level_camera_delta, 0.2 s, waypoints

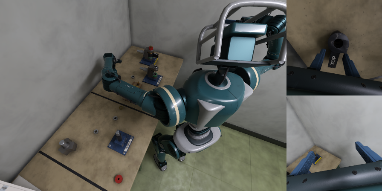R 522 331 784, -33 29 90, 94 2 34, 110. L -239 779 760, -1 100 0, 51 1 -86, 47. Base. Camera 819, 0 80 60, 100 0 0

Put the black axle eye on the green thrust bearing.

R500500500 L500523500500500500500 B500500500
